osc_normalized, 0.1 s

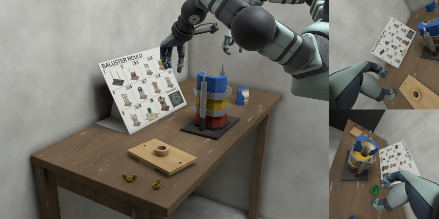R 452 -252 274, -14 -4 -99, 70 71 -13, 41, tips 13 12 104, 20 66 105, 5 66 105, -8 34 55. L 441 291 322, 1 0 -100, -94 35 -1, 40, tips 13 -13 105, 20 -66 106, 6 -66 106, -8 -34 55. Base. Camera -103 1221 598, 49 -79 -36, -85 -53 0

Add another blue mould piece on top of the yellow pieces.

[0.019, 0.006, -0.129, 0.010, 0.014, 0.193, -0.03, 0.000, 0.000, 0.000, 0.000, 0.000, 0.000, 0.000, 0.000, 0.000, 0.000, 0.000, 0.000, 0.000, 0.000, 0.000, 0.000, 0.000, 0.000, 0.00, 0.000, 0.000, 0.000, 0.000, 0.000, 0.000, 0.000, 0.000, 0.000, 0.000, 0.000, 0.000, 0.000, 0.000, 0.000]
